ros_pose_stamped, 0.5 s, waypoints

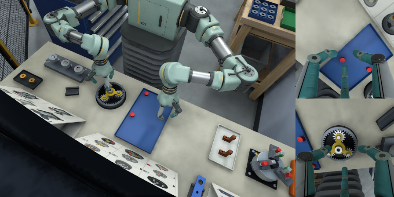R 450 -77 118, 2 0 -100, -61 -79 -1, 77, tips 0 -47 147, 40 23 146, -40 23 147. L 467 270 116, 22 15 -97, 96 -22 18, 45, tips 0 32 146, 26 -15 146, -26 -15 146. Base. Camera 886 322 896, -50 -18 -85, -44 89 7
right_pose: {position: {x: 0.4502, y: -0.0770, z: 0.1182}, orientation: {x: -0.947, y: 0.321, z: -0.011, w: 0.002}}
right_gripper: {position: 0.0772}
right_thumb: {thumb_x: 0.0000, thumb_y: -0.0469, thumb_z: 0.1466}
right_index: {index_x: 0.0405, index_y: 0.0232, index_z: 0.1463}
right_middle: {middle_x: -0.0401, middle_y: 0.0230, middle_z: 0.1465}
left_pose: {position: {x: 0.4672, y: 0.2699, z: 0.1162}, orientation: {x: 0.769, y: 0.625, z: 0.132, w: 0.011}}
left_gripper: {position: 0.0450}
left_thumb: {thumb_x: 0.0000, thumb_y: 0.0317, thumb_z: 0.1459}
left_index: {index_x: 0.0255, index_y: -0.0147, index_z: 0.1457}
left_middle: {middle_x: -0.0263, middle_y: -0.0152, middle_z: 0.1457}
base: {forward: 0.0000, left: 0.0000, turn_left: 0.000}

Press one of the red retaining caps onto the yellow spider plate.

right_pose: {position: {x: 0.5001, y: -0.2752, z: 0.1495}, orientation: {x: -0.927, y: 0.314, z: -0.206, w: 0.005}}
right_gripper: {position: 0.0775}
right_index: {index_x: 0.0404, index_y: 0.0233, index_z: 0.1464}
right_middle: {middle_x: -0.0404, middle_y: 0.0231, middle_z: 0.1462}
left_pose: {position: {x: 0.4368, y: 0.2414, z: 0.0518}, orientation: {x: 0.675, y: 0.738, z: 0.000, w: 0.000}}
left_gripper: {position: 0.0490}
left_thumb: {thumb_x: 0.0000, thumb_y: 0.0325, thumb_z: 0.1466}
left_index: {index_x: 0.0277, index_y: -0.0161, index_z: 0.1466}
left_middle: {middle_x: -0.0286, middle_y: -0.0163, middle_z: 0.1462}
